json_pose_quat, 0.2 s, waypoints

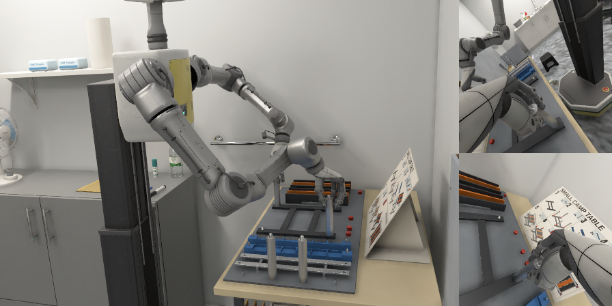R 580 92 137, -1 0 -100, 82 58 -1, 15, tips 16 35 133, 27 66 135, 7 67 135, -11 63 131. L 375 381 137, 0 0 -100, 10 100 0, 11, tips 17 -38 133, 33 -61 133, 6 -68 135, -11 -64 131. Base. Camera 577 -1435 687, -21 95 -23, 98 20 -6
{"right": {"position": [0.580, 0.092, 0.137], "rotation": [0.004, -0.461, -0.887, 0.001], "gripper": 0.015, "thumb": [0.016, 0.035, 0.133], "index": [0.027, 0.066, 0.135], "middle": [0.007, 0.067, 0.135], "ring": [-0.011, 0.063, 0.131]}, "left": {"position": [0.375, 0.381, 0.137], "rotation": [0.002, 0.050, 0.999, 0.000], "gripper": 0.011, "thumb": [0.017, -0.038, 0.133], "index": [0.033, -0.061, 0.133], "middle": [0.006, -0.068, 0.135], "ring": [-0.011, -0.064, 0.131]}, "base": [0.000, 0.000, 0.000]}

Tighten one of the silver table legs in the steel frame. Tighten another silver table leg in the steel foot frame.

{"right": {"position": [0.581, 0.095, 0.138], "rotation": [0.001, -0.642, -0.767, -0.001], "gripper": 0.001, "thumb": [0.021, 0.077, 0.109], "index": [0.021, 0.041, 0.123], "middle": [0.006, 0.052, 0.128], "ring": [-0.011, 0.062, 0.131]}, "left": {"position": [0.374, 0.380, 0.137], "rotation": [0.001, 0.051, 0.999, 0.001], "gripper": 0.000, "thumb": [0.022, -0.077, 0.113], "index": [0.022, -0.046, 0.126], "middle": [0.006, -0.053, 0.128]}}
